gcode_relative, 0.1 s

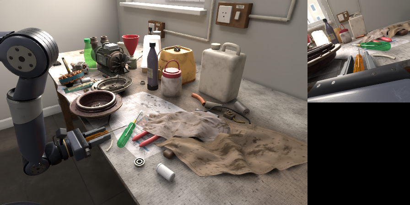R 532 -136 11, 100 -1 1, -1 -100 0, 36. Base. Camera 348 -702 461, 50 71 -49, 82 -58 0

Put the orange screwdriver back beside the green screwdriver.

G91 G1 X0.0 Y0.0 Z0.0 A0.0 B0.0 C0.0 S36.1
